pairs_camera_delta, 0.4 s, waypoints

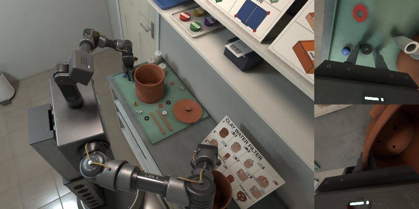R 212 373 1195, -1 58 81, 49 71 -51, 8. L -202 -200 1737, -1 58 81, 68 60 -42, 43. Base. Camera 1317, 1 -58 -81

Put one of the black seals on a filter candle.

R: position x=+0 y=-1 z=+0 rotation rx=+0.0 ry=-0.3 rz=+0.2 grip=-8 | L: position x=+0 y=+3 z=+4 | base forward=+0 left=+0 turn_left=+0.0
